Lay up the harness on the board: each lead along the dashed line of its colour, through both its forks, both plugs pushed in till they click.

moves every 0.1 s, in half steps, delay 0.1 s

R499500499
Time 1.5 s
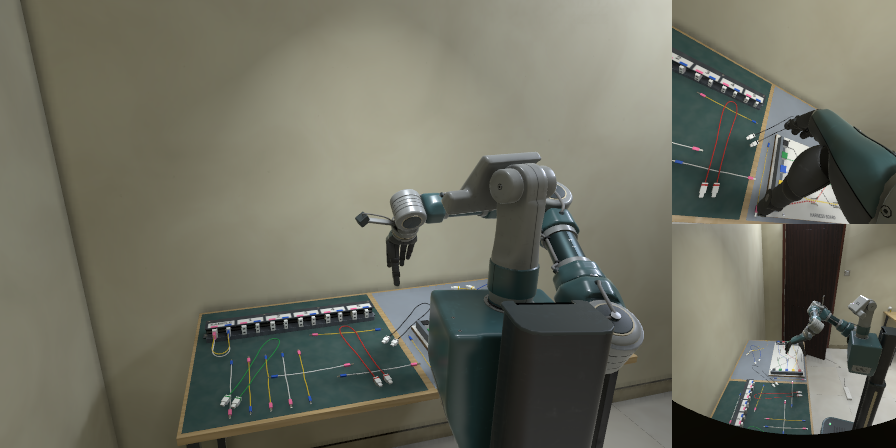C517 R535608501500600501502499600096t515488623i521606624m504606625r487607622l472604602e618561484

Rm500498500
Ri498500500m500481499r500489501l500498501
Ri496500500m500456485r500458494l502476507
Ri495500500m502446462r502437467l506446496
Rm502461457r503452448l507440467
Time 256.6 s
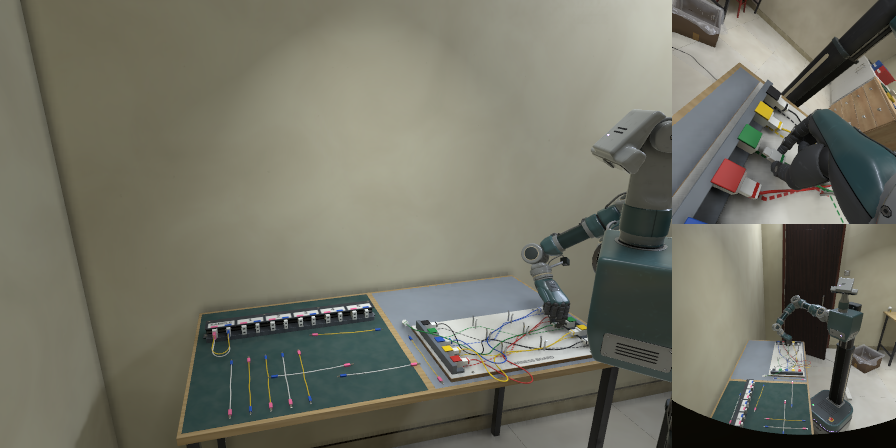C517 R671675547500600495520495402002t516535624i517559625m507545563r489543556l478542551e715578537

hold
hold
hold
hold
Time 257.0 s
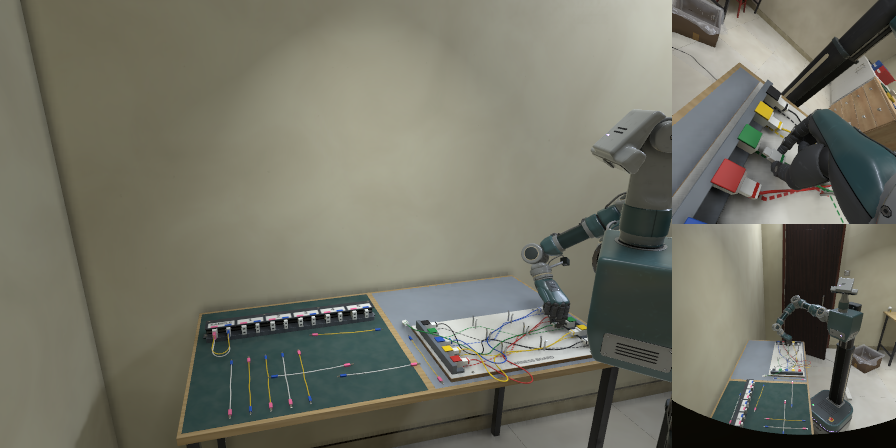C517 R671675547500600495520495402002t516535624i517559625m507545563r489543556l478542551e715578537

hold
hold
hold
hold
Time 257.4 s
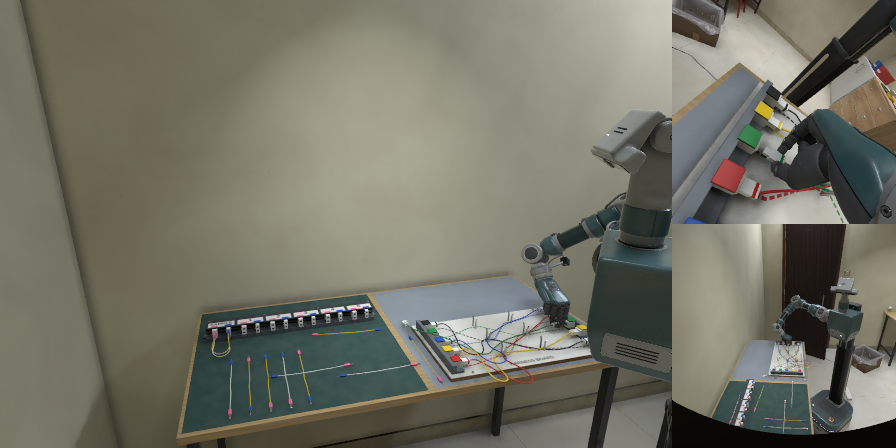C517 R671675547500600495520495402002t516535624i517559625m507545563r489543556l478542551e715578537

hold
hold
hold
hold
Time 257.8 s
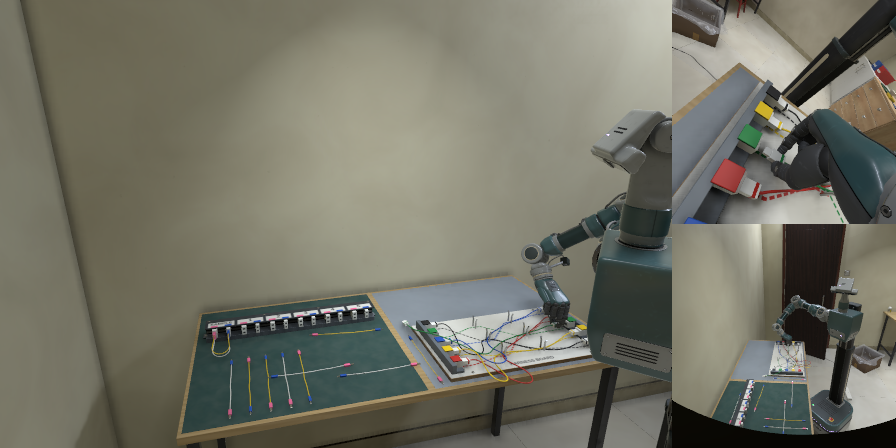C517 R671675547500600495520495402002t516535624i517559625m507545563r489543556l478542551e715578537

hold
hold
hold
hold
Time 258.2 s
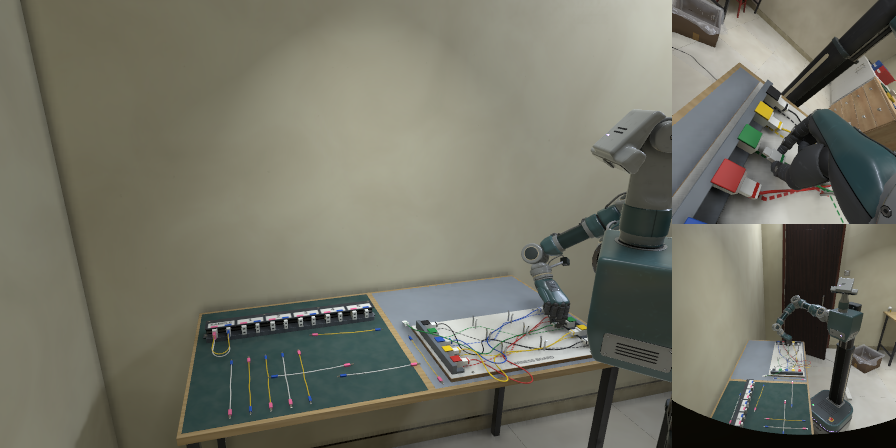C517 R671675547500600495520495402002t516535624i517559625m507545563r489543556l478542551e715578537

hold
hold
hold
hold
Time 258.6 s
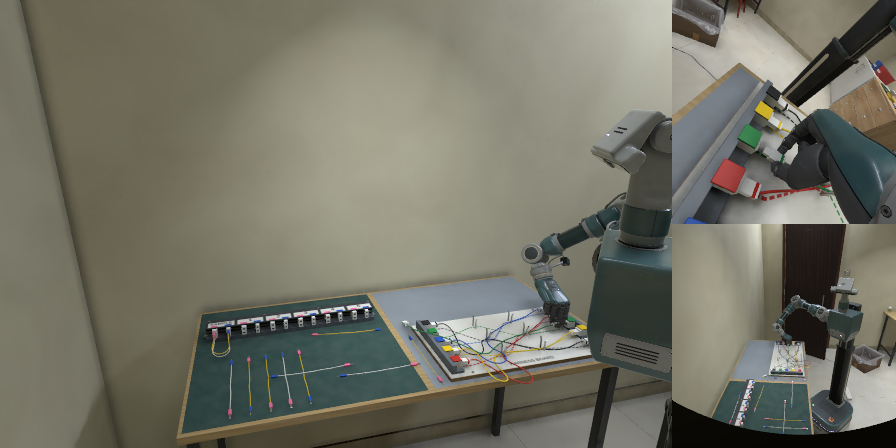C517 R671675547500600495520495402002t516535624i517559625m507545563r489543556l478542551e715578537

hold
hold
hold
hold
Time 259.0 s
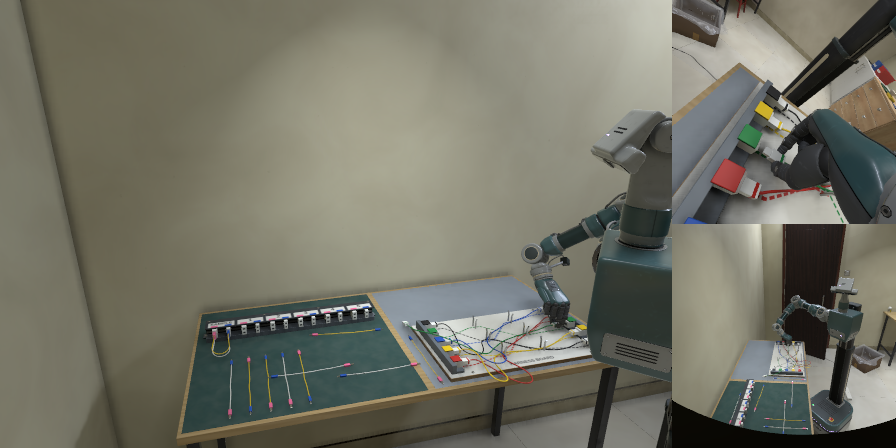C517 R671675547500600495520495402002t516535624i517559625m507545563r489543556l478542551e715578537

R507500496507496496500
R514500498512492495500
R517500498510492496500
R513500499
